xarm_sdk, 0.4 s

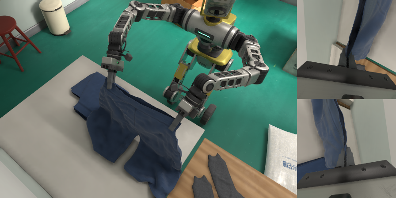R 714 -142 280, 69 37 -62, 66 1 75, 3. L 713 186 279, 75 -9 -66, -66 -1 -75, 3. Base. Camera 1097 340 1052, -46 -33 -82, -60 80 2
right.set_servo_cartesian([714.4, -141.9, 280.3, 129.6, -13.7, 106.7])
right.set_gripper_position(25)
left.set_servo_cartesian([712.8, 186.3, 278.6, -131.4, -3.8, -93.8])
left.set_gripper_position(25)
base.move(0.0, 0.0, 0.0)

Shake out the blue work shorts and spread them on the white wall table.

right.set_servo_cartesian([714.4, -142.1, 279.7, 129.7, -13.6, 106.6])
right.set_gripper_position(0)
left.set_servo_cartesian([712.8, 186.7, 278.6, -131.4, -3.8, -93.8])
left.set_gripper_position(0)
base.move(-0.2, 0.0, 0.0)
